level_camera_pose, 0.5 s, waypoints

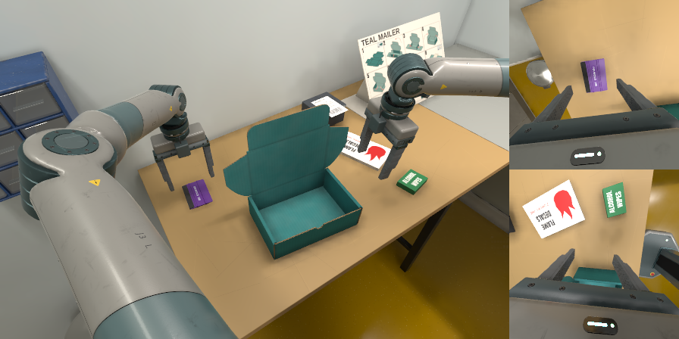R 286 576 589, -5 100 6, 31 8 -95, 93. L -220 613 587, 0 100 1, 92 0 40, 108. Base. Camera 692, -4 71 71, 100 6 0
R572644397495600506531508405093 L445653397500600501592500540108 B500500500

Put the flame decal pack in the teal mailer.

R575649416498600504484504401109 L446655400500600500592500539108
